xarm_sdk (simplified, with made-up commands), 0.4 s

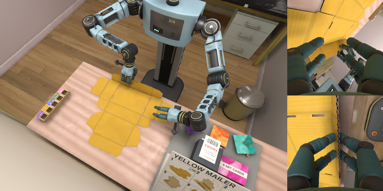R 429 -85 48, 22 0 -98, -98 0 -22, 0, tips 18 -4 130, 19 8 131, -19 11 128, -19 -2 129. L 544 174 99, -10 -82 -57, 53 -53 67, 40, tips 18 28 131, 19 -28 131, -19 -27 131, -19 27 131. Base. Camera 888 258 911, -42 -22 -88, -46 89 0
right.set_servo_cartesian([429.1, -85.3, 47.7, -167.2, -0.1, -89.9])
right.set_gripper_position(0)
right.move_thumb(18.4, -4.0, 129.9)
right.move_index(18.6, 8.2, 131.2)
right.move_middle(-18.6, 10.5, 128.2)
right.move_ring(-18.6, -2.4, 128.6)
left.set_servo_cartesian([543.6, 174.5, 99.1, 130.6, 28.7, 15.7])
left.set_gripper_position(304)
left.move_thumb(18.5, 28.2, 131.1)
left.move_index(18.6, -27.9, 131.0)
left.move_middle(-18.6, -27.4, 130.9)
left.move_ring(-18.6, 27.4, 130.8)
base.move(0.0, 0.0, 0.0)

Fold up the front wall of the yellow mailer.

right.set_servo_cartesian([424.7, -86.0, 55.7, -167.9, 0.6, -89.9])
right.move_thumb(18.4, 19.0, 115.8)
right.move_index(18.6, -30.9, 100.2)
right.move_middle(-18.6, -17.7, 109.5)
right.move_ring(-18.6, 26.5, 106.8)
left.set_servo_cartesian([543.4, 173.6, 99.4, 130.7, 28.6, 15.7])
left.set_gripper_position(305)
left.move_thumb(18.5, 28.3, 130.4)
left.move_index(18.6, -28.3, 130.7)
left.move_middle(-18.6, -27.6, 131.0)
left.move_ring(-18.6, 27.7, 130.9)
base.move(0.0, 0.1, 0.0)
